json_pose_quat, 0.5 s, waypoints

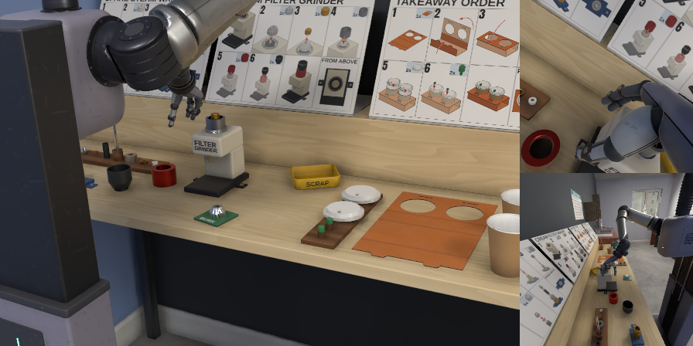R 443 59 166, 1 35 -94, 100 -4 -1, 61, tips 13 4 105, 20 77 106, 5 78 105, -9 34 55. Base. Camera -827 -889 603, 81 47 -35, 49 -87 -5
{"arm": {"position": [0.443, 0.059, 0.166], "rotation": [0.125, -0.710, -0.681, -0.127], "gripper": 0.061, "thumb": [0.013, 0.004, 0.105], "index": [0.020, 0.077, 0.106], "middle": [0.005, 0.078, 0.105], "ring": [-0.009, 0.034, 0.055]}, "base": [0.000, 0.000, 0.000]}

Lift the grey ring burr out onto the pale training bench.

{"arm": {"position": [0.465, -0.051, 0.207], "rotation": [0.237, -0.689, -0.635, -0.257], "gripper": 0.062, "thumb": [0.013, 0.002, 0.104], "index": [0.020, 0.077, 0.105], "middle": [0.005, 0.077, 0.105]}}
